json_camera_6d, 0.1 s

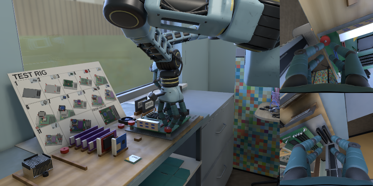R 126 -30 1061, 25 96 -11, 84 -16 52, 23, tips 19 -20 131, 19 19 131, -19 19 131, -19 -19 131. L 116 103 800, 10 96 25, -58 -15 80, 12, tips 19 15 131, 19 -13 130, -19 -15 131, -19 15 131. Base. Camera 342, -5 -97 -22
{"right": {"position": [0.126, -0.030, 1.061], "rotation": [-0.486, 0.222, 0.845, 0.837, -0.160, 0.524], "gripper": 0.023, "thumb": [0.019, -0.020, 0.131], "index": [0.019, 0.019, 0.131], "middle": [-0.019, 0.019, 0.131], "ring": [-0.019, -0.019, 0.131]}, "left": {"position": [0.116, 0.103, 0.800], "rotation": [-0.805, 0.227, -0.548, -0.585, -0.146, 0.798], "gripper": 0.012, "thumb": [0.019, 0.015, 0.131], "index": [0.019, -0.013, 0.130], "middle": [-0.019, -0.015, 0.131], "ring": [-0.019, 0.015, 0.131]}, "base": [0.000, 0.000, 0.000]}

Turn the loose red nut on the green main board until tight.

{"right": {"position": [0.125, -0.030, 1.062], "rotation": [-0.486, 0.222, 0.845, 0.836, -0.162, 0.524], "gripper": 0.023, "thumb": [0.019, -0.020, 0.131], "index": [0.019, 0.019, 0.131], "middle": [-0.019, 0.019, 0.130], "ring": [-0.019, -0.018, 0.130]}, "left": {"position": [0.118, 0.110, 0.790], "rotation": [-0.990, 0.108, 0.089, 0.064, -0.220, 0.973], "gripper": 0.002, "thumb": [0.019, 0.006, 0.128], "index": [0.019, -0.003, 0.127], "middle": [-0.019, -0.002, 0.126], "ring": [-0.019, 0.002, 0.126]}, "base": [0.000, 0.000, 0.000]}
